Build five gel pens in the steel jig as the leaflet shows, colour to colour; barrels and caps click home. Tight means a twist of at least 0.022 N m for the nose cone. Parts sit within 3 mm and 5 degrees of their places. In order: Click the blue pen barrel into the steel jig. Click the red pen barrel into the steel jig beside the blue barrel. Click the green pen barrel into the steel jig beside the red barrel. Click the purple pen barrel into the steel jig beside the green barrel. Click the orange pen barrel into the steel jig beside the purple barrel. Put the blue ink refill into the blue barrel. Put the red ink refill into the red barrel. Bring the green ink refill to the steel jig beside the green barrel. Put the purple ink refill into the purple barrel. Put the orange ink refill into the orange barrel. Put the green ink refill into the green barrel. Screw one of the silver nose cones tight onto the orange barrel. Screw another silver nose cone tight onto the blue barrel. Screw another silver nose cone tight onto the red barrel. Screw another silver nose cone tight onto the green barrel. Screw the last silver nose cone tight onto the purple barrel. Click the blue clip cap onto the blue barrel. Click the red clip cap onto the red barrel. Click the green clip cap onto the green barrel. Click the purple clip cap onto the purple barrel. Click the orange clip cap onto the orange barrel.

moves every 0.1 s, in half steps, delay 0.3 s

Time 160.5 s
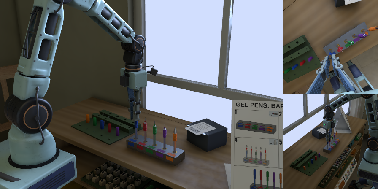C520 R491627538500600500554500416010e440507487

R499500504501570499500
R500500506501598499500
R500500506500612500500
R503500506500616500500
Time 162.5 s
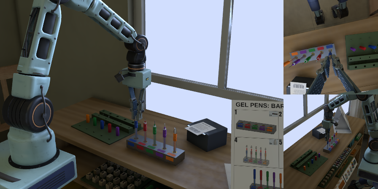C520 R494627540499600500423499563010e436509495

hold
hold
hold
R500498500500500500510
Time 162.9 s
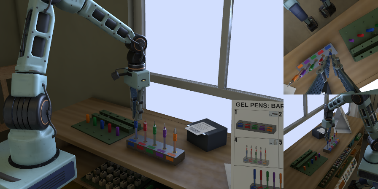C520 R494627540500600500446500584010e428511505

R500498500500500500509
R500500500
hold
R500500500500496500500
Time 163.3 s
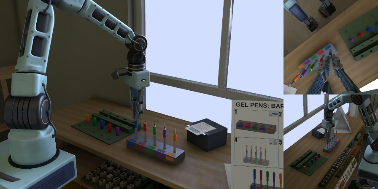C520 R494627540500600500447500585012e427511505

R499500501500478500500e492502506
R499500501500454500500
R494500503500422500500
R497500500500398500500
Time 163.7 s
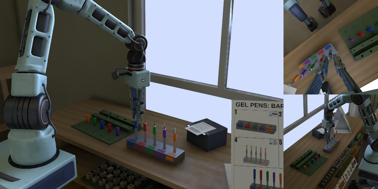C520 R494627540500600500446500584019e428511505

R494500500500386500500
R494500500500382500500
R494500497500382500500
R497500497500384500500
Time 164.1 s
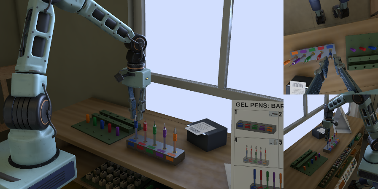C520 R493627540500600500411500545019e429510503

R497500497500386500500
R498500496500384500500
R500498497500382500500
R501500499500384500500
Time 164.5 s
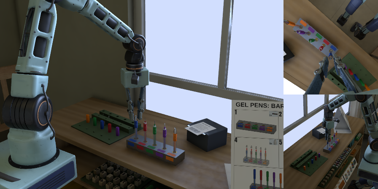C520 R492627540500600500408500460019e432509498

R501500499500384500500
R501500499500384500500
R501498499500384500500
R503500500500384500500
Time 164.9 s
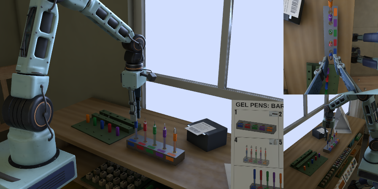C520 R492627539500600500472500404019e434508495

R501500501500382500500
R500500500500382500500
R500500500499382499500
R500500500499386499500
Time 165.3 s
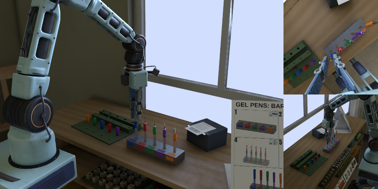C520 R492627539500600500555500416019e436508492

R500500500500386500500
R500500500500384500500
R500500500500384500500
R500500500500382500500
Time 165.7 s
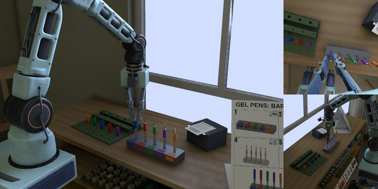C520 R492627539500600500599500489019e438507490

R500500500499384499500
R500500500499386499500
R500500500500382500500
R500500500500384500500
